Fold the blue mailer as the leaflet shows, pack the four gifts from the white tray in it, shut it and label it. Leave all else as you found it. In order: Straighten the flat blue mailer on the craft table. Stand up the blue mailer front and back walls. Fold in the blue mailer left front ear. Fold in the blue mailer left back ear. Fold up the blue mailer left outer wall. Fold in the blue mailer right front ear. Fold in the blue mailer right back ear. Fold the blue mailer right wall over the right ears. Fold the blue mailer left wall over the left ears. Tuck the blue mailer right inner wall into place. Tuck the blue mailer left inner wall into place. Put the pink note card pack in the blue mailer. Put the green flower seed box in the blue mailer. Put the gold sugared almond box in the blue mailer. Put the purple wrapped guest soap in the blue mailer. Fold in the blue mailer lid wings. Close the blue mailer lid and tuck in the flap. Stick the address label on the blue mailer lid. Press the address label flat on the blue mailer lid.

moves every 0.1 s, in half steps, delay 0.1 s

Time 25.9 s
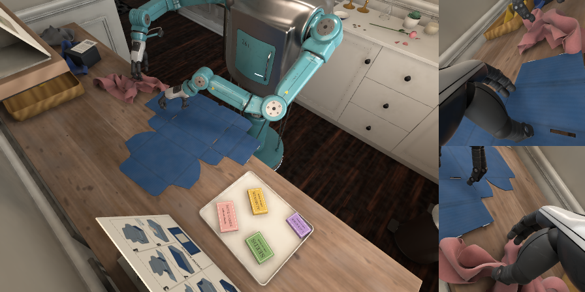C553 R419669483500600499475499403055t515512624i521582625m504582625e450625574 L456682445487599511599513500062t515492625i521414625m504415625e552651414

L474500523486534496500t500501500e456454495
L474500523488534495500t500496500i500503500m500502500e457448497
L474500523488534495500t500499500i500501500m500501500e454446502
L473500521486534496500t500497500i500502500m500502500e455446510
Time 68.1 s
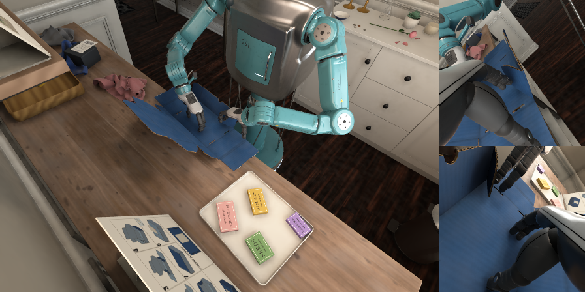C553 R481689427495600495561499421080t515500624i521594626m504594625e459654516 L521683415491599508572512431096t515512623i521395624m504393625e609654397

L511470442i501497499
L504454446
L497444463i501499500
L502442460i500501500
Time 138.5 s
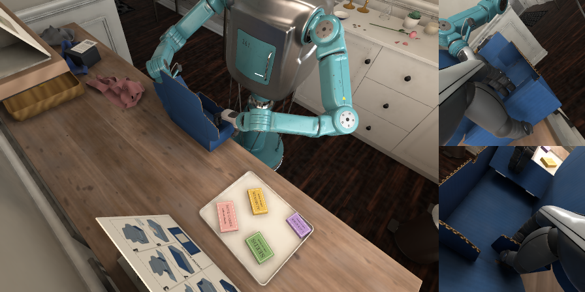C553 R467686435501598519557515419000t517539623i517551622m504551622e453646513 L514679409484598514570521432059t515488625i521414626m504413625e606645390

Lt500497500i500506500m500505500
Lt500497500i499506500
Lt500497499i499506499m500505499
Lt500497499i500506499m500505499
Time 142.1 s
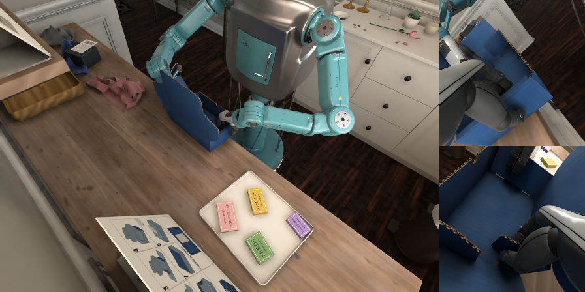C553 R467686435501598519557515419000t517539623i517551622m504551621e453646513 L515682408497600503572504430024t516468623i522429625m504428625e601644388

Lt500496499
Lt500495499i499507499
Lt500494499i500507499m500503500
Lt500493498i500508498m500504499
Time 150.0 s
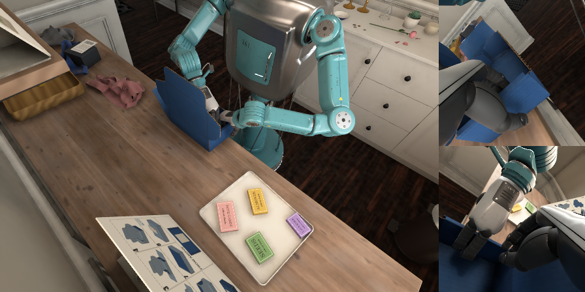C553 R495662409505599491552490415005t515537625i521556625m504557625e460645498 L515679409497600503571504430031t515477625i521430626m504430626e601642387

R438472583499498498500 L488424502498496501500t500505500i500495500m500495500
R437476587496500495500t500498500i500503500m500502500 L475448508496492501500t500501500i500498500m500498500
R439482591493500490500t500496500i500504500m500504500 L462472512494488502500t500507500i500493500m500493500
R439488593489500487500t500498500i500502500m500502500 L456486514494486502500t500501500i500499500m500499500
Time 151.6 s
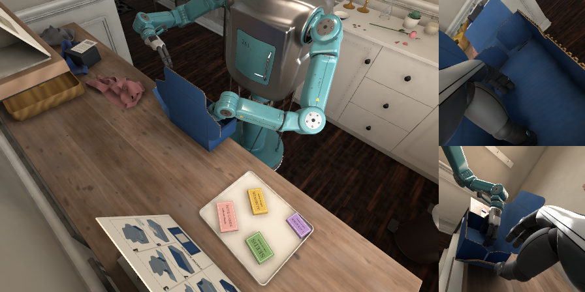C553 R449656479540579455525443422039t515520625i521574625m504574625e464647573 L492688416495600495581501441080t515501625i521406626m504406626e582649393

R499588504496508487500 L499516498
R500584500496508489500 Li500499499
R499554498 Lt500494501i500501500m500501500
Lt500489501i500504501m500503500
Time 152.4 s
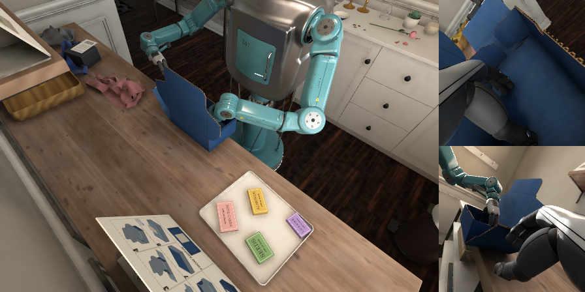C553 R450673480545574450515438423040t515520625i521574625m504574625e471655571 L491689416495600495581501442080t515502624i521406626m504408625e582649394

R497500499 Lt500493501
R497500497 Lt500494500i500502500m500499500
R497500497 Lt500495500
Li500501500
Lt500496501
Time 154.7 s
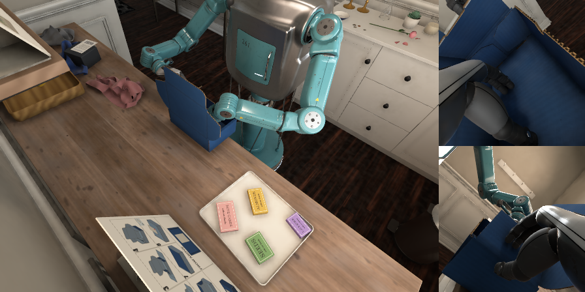C553 R471670449546576454554435447037t515520625i521571625m504573625e465662542 L491689416495600495581501442081t515503624i521407625m504406625e582649394

R519528479519500521500t500496500i500508501m500505501 Lt500496500
R514518485524500522500i500504500m500506501
R509510489524502524500t500499500i500500499m500504501
R506510492524502524500i500498500 L504516499500498500500
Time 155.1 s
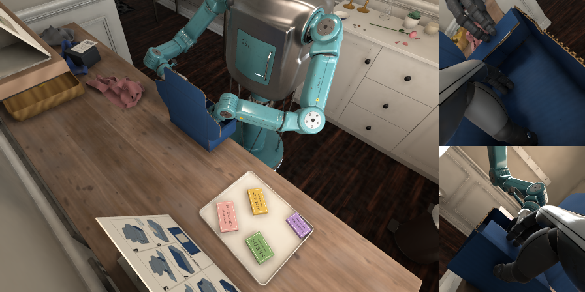C553 R474674446533588467563453438046t515517625i521578625m504578625e462659539 L491689416495600495581501442081t515503624i521406625m504406625e582649394

R505514494524500524500t501503500i500499500
R503518495524500524500t501508499i500496500m500497500 Lt500497501
R501522497524500524500t501508499
R497526499524500522500t500506499
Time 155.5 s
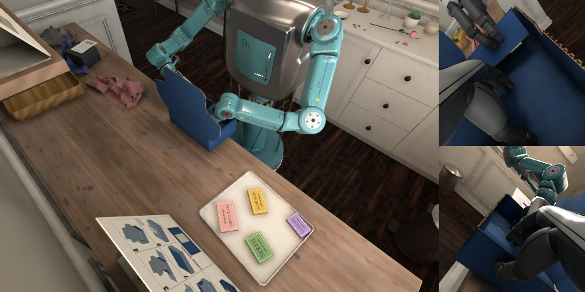C553 R474678446517597483569476432039t515522624i521575625m504577625e458656535 L491689416495600494582501442081t515503624i521406625m504406625e582650394

R494528502521500521500i500497500m500497500 L501516497
R492530507519500519500t500503500i500497500 Li500500501
R490522509513500515500t500503500m500497500
R491510505507500508500t500503500i500496500
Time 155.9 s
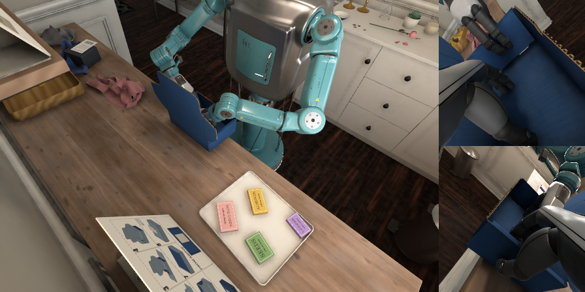C553 R472683447504600495571494430032t516526624i521573625m504574625e456654532 L491689416495600495582501442081t515502624i521407626m504406625e582650394

R494500502503500503500t500503499i500496499m500497499 Lt500493501i500502500m500501500
R496498501503500501500t500504499i499495499m500497499 Lt501489501i500505500m500503500
R498498501t500505499i499494499m500496499 Lt501488501i500506500
R497498499t500504499 Lt501489501i500505500
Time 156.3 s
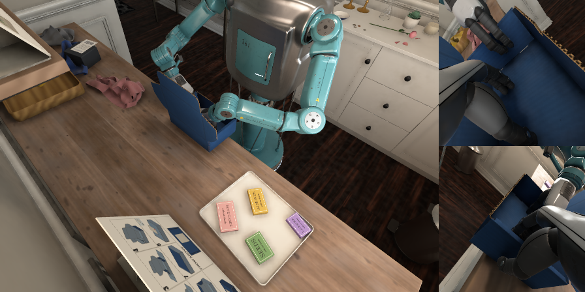C553 R472682448502600497571496430026t516531623i521571625m504572625e456654532 L491689416495600495582501442079t515502624i521406626m504408625e582649394

Rt500504499i500493499m500496499 Lt500491501i500504500
Rt500505499i500493498m500496499 Lt500493500i500503500m500499500
Rt500505499i500492498 Lt500495500i500502500
Rt500505499m500496499 Li500501500m500498500
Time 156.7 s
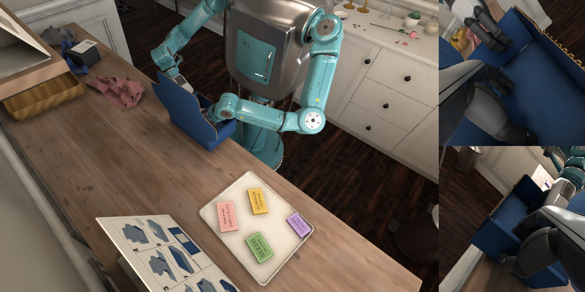C553 R472682448502600497571497430018t516535622i521568624m504569624e456654531 L491689416495600495582501442079t515502624i521406625m504409625e582649394

R498498501500500500500t501506499i500492499 Lt500496501
Rt501507498i500491498m500496499
Rt501508498i500490498m500495499 Lt500497500
R497494499t501509497i499489497m500494499 Lt500497500m500499500
R497490499t501511497i499488497 Li500500501
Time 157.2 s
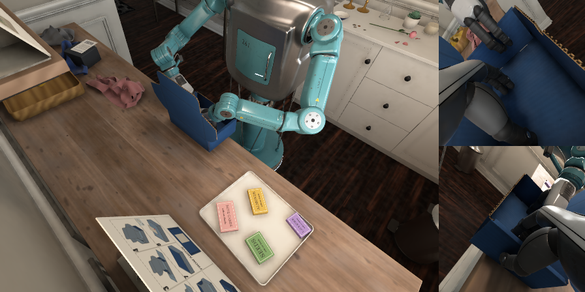C553 R472682448502600498571497430016t516536622i521567625m504568625e455653531 L491689416495600495582501442080t515502624i521407625m504407625e582650394

Rt501512496i499487497m500493499
Rt501514495m500493498 Lt500498501
Rt502517493i500487496
Rt502519493i500486496m501493498
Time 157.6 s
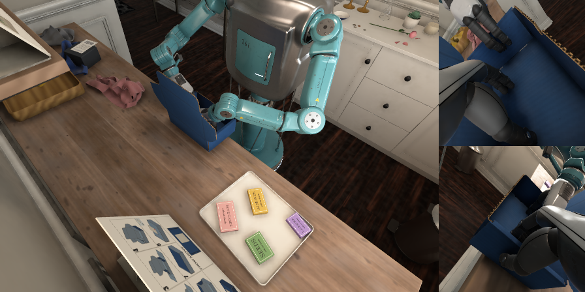C553 R471681448502600498571497430015t515536623i521565625m504566625e455653531 L491688416495600495582501442080t515501624i521406626m504407625e582650394

Rt502520492
Rt502521492i499485495m501493498 Lt500497500
Rt502522491i499484495m500492497 Lt500496500i500502500
Rt503523490i499484494m500492497 Lt500495500
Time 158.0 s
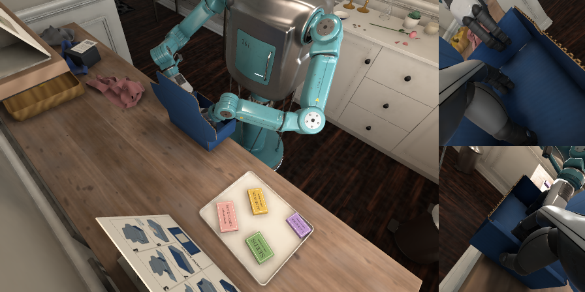C553 R471681448502600497571497430012t516537623i521563625m505564625e455653531 L491688416494600495582502442080t515502624i521406626m504407625e582650394

Rt503524489i499484494m500492497 Lt500496501
Rt503525489 Li500501500
R501496497t503525488i500487495m500493497 Lt500497501
R501492497t503525488i500487495m500494498
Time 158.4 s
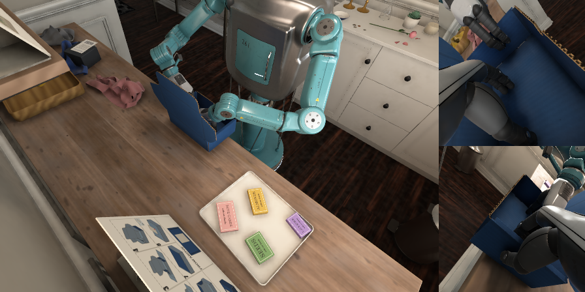C553 R471681448502600498571497430004t516540622i520558624m504559623e455653532 L491688416494600495582502442080t515502624i521406625m504407625e582650394

R501488497t503526488i500486495
R501486497t503526487i499485494m500493497
Rt503527487i499484494m500492497
Lt500498500
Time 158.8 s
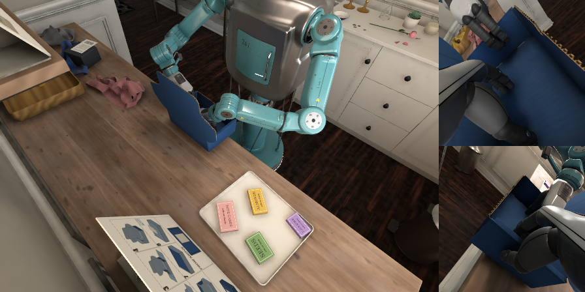C553 R471680448502600498571497430004t516540622i521559624m504560624e455653531 L491688416493600496582503442080t515502624i521406625m504407625e582650394

hold
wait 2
R501504497 L501478496499502496500
R501512497 L496440495499504496500t500493500i500503500m500503500
R500514500 L484426503500502500500t501484501i500510501m500507500
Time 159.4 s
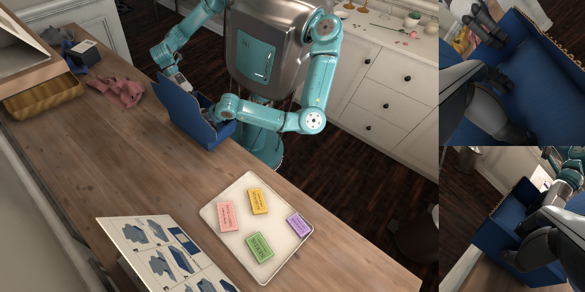C553 R471681448502600497571496430004t516541623i521559625m504560624e455653531 L491685416494600496581502441078t515501624i521407625m504407625e581647392

L480444515502498499500t501479500i500513501m500508500
L474460519504496501500t500499500i500502500m500503500
L473470519507494502500t500500499i500503499m500506500
R500502500 L471472522507494502500t499499499i500506499m500510500
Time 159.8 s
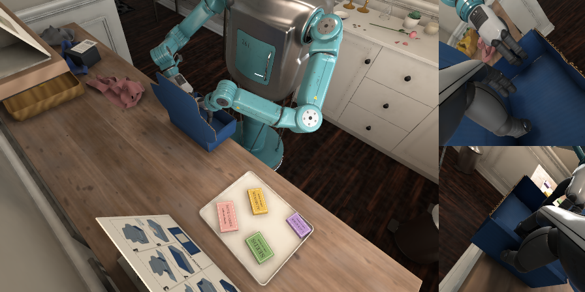C553 R471682448502600497571496430004t516541623i521559625m504559624e455653532 L487674418494600498582504443057t515487625i521416626m504414625e575645392

L472472524507494502500t500490500i500511500m500512500
L471472522505494503500t500489500i500512500m500512500
L473474521505494503500t500497500i500505500m500505500
L471474522507494502500t500497500i500506500m500505500
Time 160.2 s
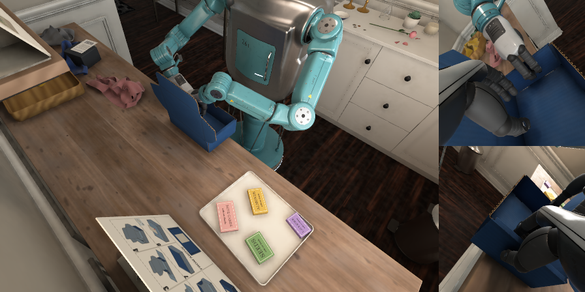C553 R471682448502600497571496430004t516541623i521559625m504559624e455653531 L481668423493600502584507447036t515479624i521428626m504428625e569644394

L467476523507496502500t500497500i500506500m500505500
L454486534503498503500
L441498544t500496500i500506500m500505500
L439514545t500496500i500506500m500505500
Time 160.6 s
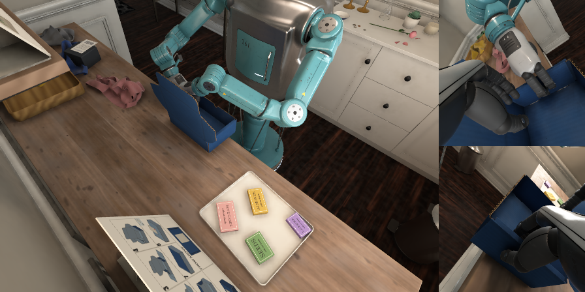C553 R471682448502600497571496430004t516541623i521559625m504559624e455653531 L472664430491599505585510449028t515476624i521434626m504433625e560642398

L450522535t500496500i500506500m500505500
L473518519t500495500i500506500m500505500
L490506507t500495500i500505500m500505500
Lt500495500m500505500
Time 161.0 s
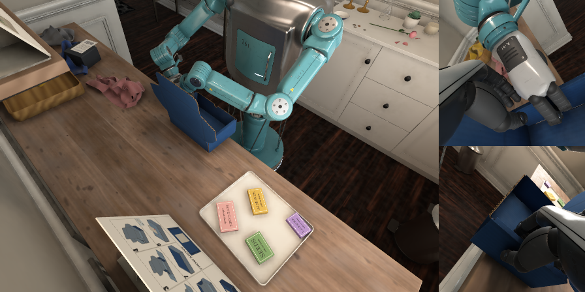C553 R471682448502600497571496430004t516541623i521559625m504559624e455653531 L464667436491599505585510449016t515471624i521441626m504439625e554642403

Lt500495500m500504500
Lt500495500
hold
L501506497t500494498i500504498m500502499
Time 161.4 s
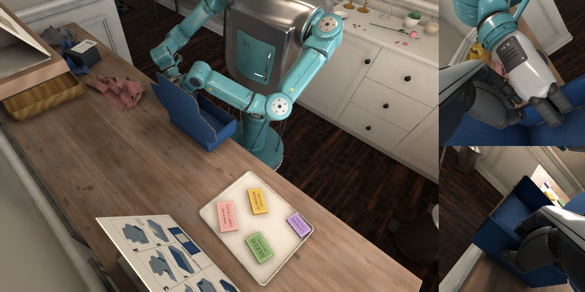C553 R471682448502600497571496430004t516541623i521559625m504559624e455653531 L464667436491599505585511449006t516465625i521444626m504444625e554642403

L501512497t500498500i500501500m500501500
L503520497i500499500m500499500
L503522497
L503524497m500499500
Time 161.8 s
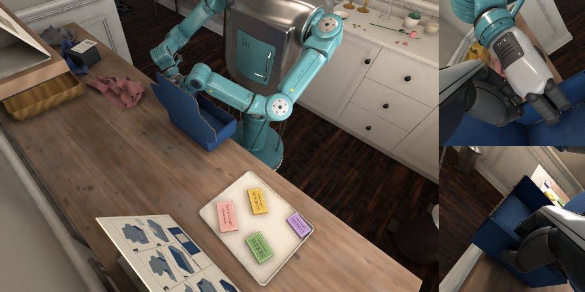C553 R471682448502600497571496430004t516541623i521559625m504560624e455653531 L464670435491599505585511449003t516463624i521444625m504444625e555644403

Rt502527486 L503528497
Rt501514494i500492497m501496498 L503532497m500498502
Rt501500500i500499500m500499500 L505530496
Rt500499500i500501500m500501500 Lm500495504
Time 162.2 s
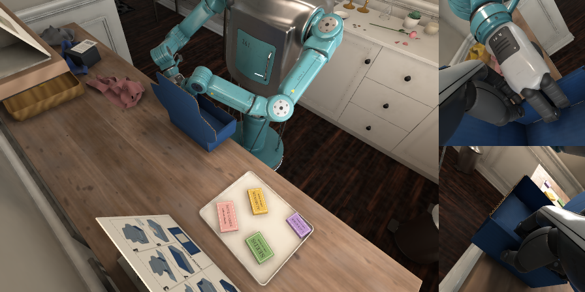C553 R471682448502600497571497430004t515540623i521559625m504560624e455653531 L464671436488599506585513449002t516463624i521444625m504447623e556645403

Rt500498500i500501500m500501500
Rm500501500 Lm500494504
Lm500493504
Lm500492505
Rt501500500
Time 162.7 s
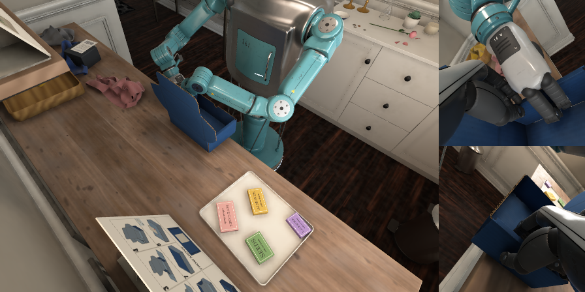C553 R472682448502600497571497430009t515538623i521561625m504562625e455653531 L464671435488599506585513449003t516463625i521443625m504447624e556645403

Lm500491505
Ri500500499
L503518497i500501501m499490506
L502496499m499489506
Rt500491500i500507500m500507500 L499478503
Rt499488501i500508501m500508500 L497466503
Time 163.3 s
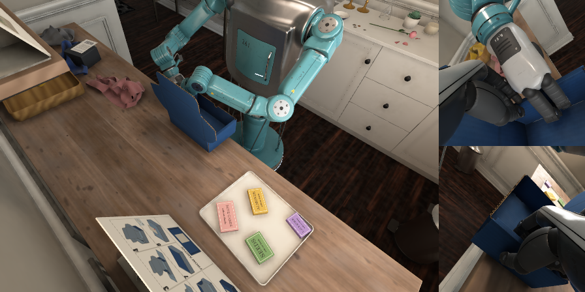C553 R471682448502600498571497430010t516537623i521562624m504562625e455653531 L464670435490599505585511449005t516463625i521443626m504441627e555643402

Ri500506501m500505500 L498470501i500500499m500499500
Ri500501501 L500484500m500506497
Rm500499501 Lm501507496
hold
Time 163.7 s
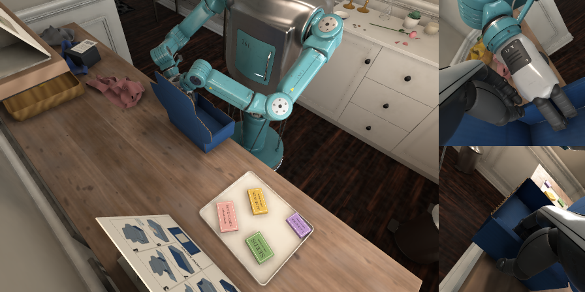C553 R471682448502600497571497430027t515526624i521568625m504568625e455653531 L464665435491599505585511449006t516463625i521444625m504440627e554641402

hold
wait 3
R503502501
hold
hold
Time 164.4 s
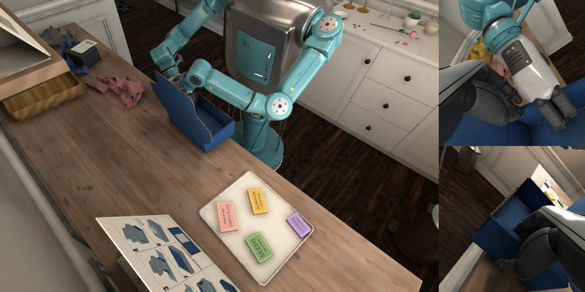C553 R472682448502600497571497430027t515526624i521568625m504568626e455653532 L464665436491599505585511449004t516463625i521444625m504443625e554641402

hold
R501500497500506500500i500499499m500499499 L496504501500504500500
R503500497500512500500t501506499i500495499m500497499 L494506502500510500500
R503500497500510500500t500504500i500496500m500495500 L494504502
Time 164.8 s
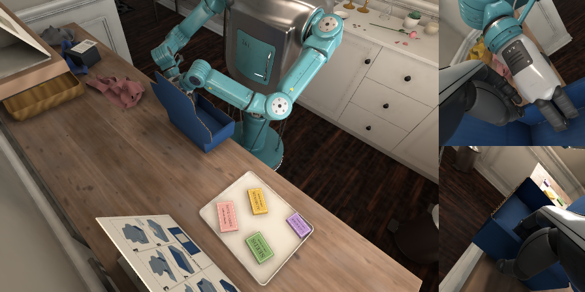C553 R472682447502600497568497427025t515527624i521566625m504567625e456654532 L463666436491599505584511446004t516463625i521444625m504443625e553641402

hold
Rt500502501i500497501m500496501
Rt500502501i500496500m500495500
Rt500503501i500495500m500494500
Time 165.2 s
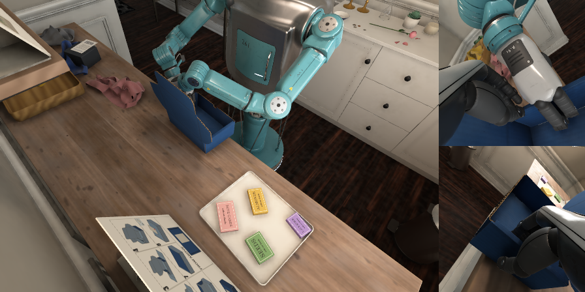C553 R472682447502600497567497426016t515531624i521562626m504561626e456654532 L463666436491599505583511445004t516463625i521444625m504443625e553641403

Rt500505500i500494500m500494500
Rt500506500i500495500m500494500
Rt500506500i500494500m500499500
Rt500501500
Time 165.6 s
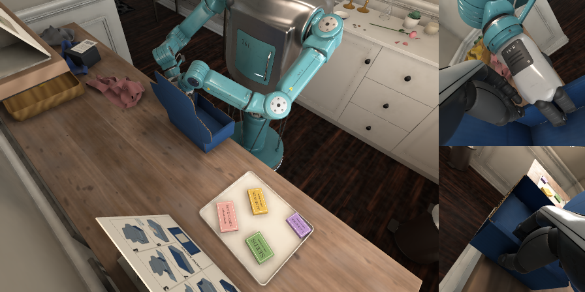C553 R472682447502600497567497426007t515534625i521556626m504556626e456654532 L463666436491599505583511445004t516463625i521444625m504443625e553641403

Rt501514495i500492497m501494497
Rt503525490i499485493m501489495
Rt504533484i498480489m501487493
hold
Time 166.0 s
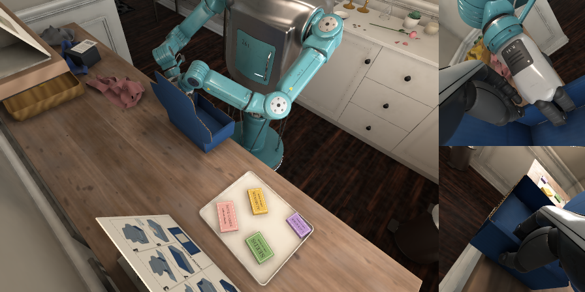C553 R472682447502600497567497426004t516536625i522554625m504555626e456654532 L463666436491599505583511445004t516463625i521444625m504443625e553641403

Ri498480490m500487494
hold
hold
R500504500 L501514502500502500500
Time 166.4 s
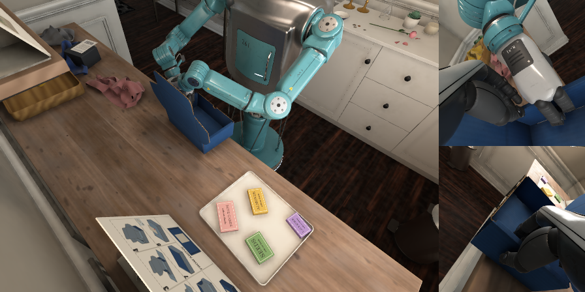C553 R472682447502600497567497426003t515537624i519555625m502554625e456654532 L463666436491599505583511445004t516463625i521444625m504443625e553641403

R500506500 L501528502
L502532499
R500506500 L501528497
L501526497
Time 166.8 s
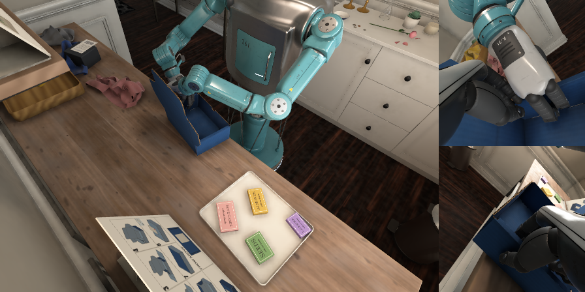C553 R472682447502600497567497426003t515536624i519555625m502554625e456654532 L463670436490599506582511445004t516463625i521445625m504443625e554643404

L505532494
L505534494499500496500
Li500497501
Rt503531485i501478489 Li500497502
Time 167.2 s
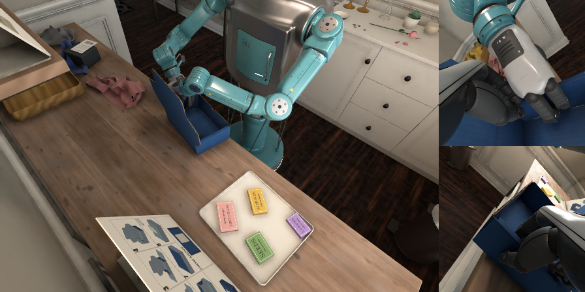C553 R472682447502600497567497426003t515537624i519555625m502554625e456654532 L463671436489599507582513445003t516463625i521446624m504443625e554644404

Li500496502
hold
Li500495502
Li500494502
Rt501516494i500489495m502494497
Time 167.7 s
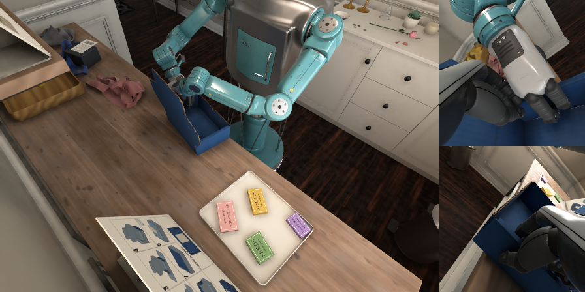C553 R472682447502600497567497426003t515537624i520555625m502554625e456654532 L463671436489599507582513445003t516463625i521446624m504443625e554644404

Rt500501500i500499500m500499500 Li500493503
Rt500499500i500501500m500501500
Rt500499500i500501500m499501500 Li501492503
Rm500501499
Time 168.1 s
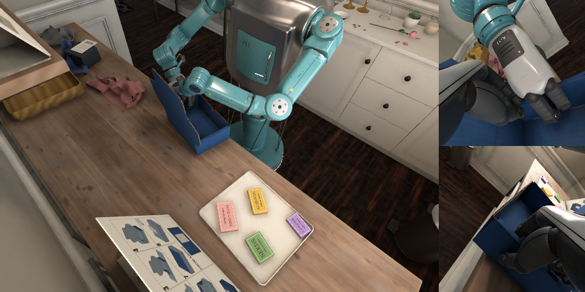C553 R472683447502600497567497426007t515534625i520557626m501555626e456654532 L463670436489599507582513445003t516463625i521446625m504443625e554644404

Li501491502
Rt500497500i500504500m500504500
Rt501496499 Li501491502
Li501491502
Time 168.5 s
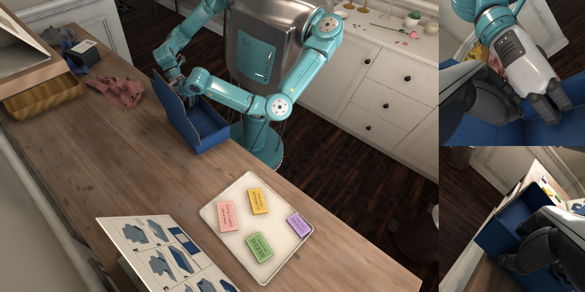C553 R472683447502600497567497426012t515532624i520560625m501559626e456654532 L463671436489599507582513445004t516463625i521445625m504443625e554644404

Rt501500500i500501500m501503500
Rt500501501i501500500m502502500 Li500491503
Rt499502501 Li500491503
hold
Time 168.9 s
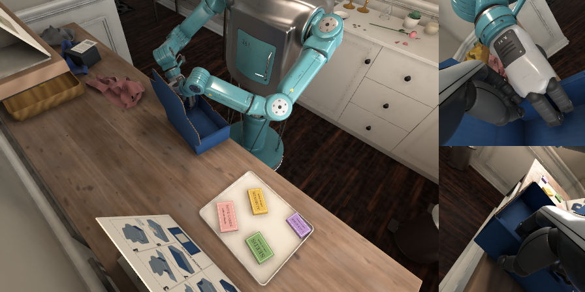C553 R472683447502600497567497426014t516532625i520561626m503561626e456654532 L463671436489599507582513445004t516463625i521445625m504443625e554644404

Rm501500500 Li500490503
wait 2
Li501490503
hold
R496502499
Li501490503
hold
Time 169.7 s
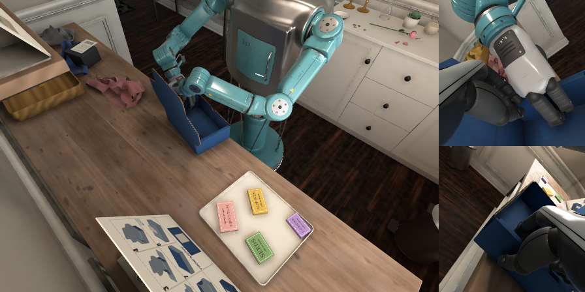C553 R472683447502600497567497426014t515533625i521561626m504561626e456654533 L463671436489599507582513444004t516463625i521444625m504443625e554644403

Li501489503
R497502497
Li500489502
R497502499 L503520497
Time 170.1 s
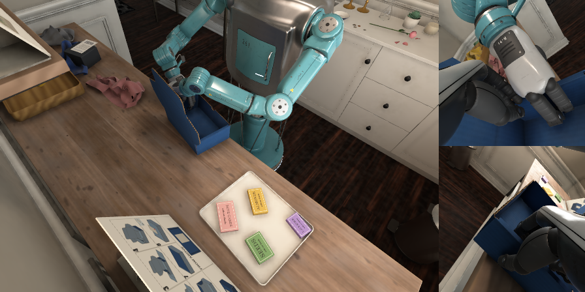C553 R472683447502600497567497426014t515533625i521561626m504561626e456654532 L463670436489599507582513444004t516463625i521444626m504443625e554644403

L503498497
R497498499500508500500t500495500i501505500m500505500 L499478498e493480490
R497490499500522500500t500493500i501507500m500507500 L498460501i500496501
R498488501500524500500 L500464500i500507499
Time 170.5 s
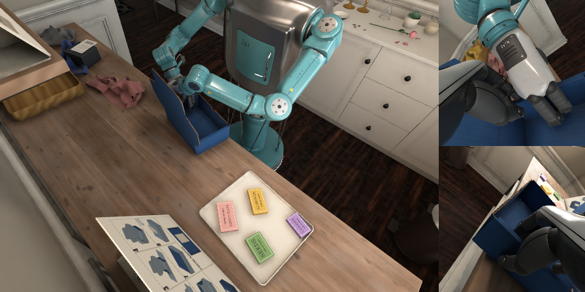C553 R472682447502600497562497421021t515529625i521565626m504565626e456654533 L464666435491599506582511444009t516463625i521434628m504443625e553641402

Ri500503500 L500482500i500509498
R499500498500504500500 Li500508498
R499502498
hold
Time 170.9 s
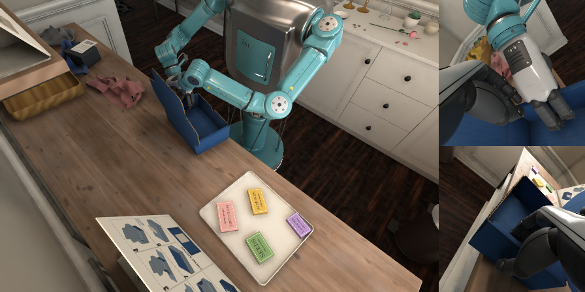C553 R471681447502600497557497418027t515526625i521568626m504568626e457655534 L464664435491599506583511445004t516463625i521443625m504443625e553640401

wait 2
R501502502
hold
R503502501
hold
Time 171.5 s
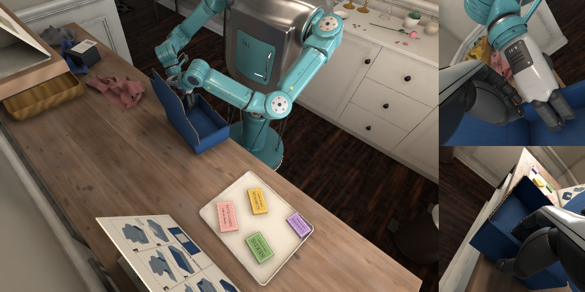C553 R472681447502600497557497418027t515526625i521568626m504568626e457655535 L464664435491599506583511444004t516463625i521444625m504443625e553640401

R500500500
hold
L505500496500502500500t500503500i500497500m500498500
L530500469499512498500
L557500442499522498500m500498500
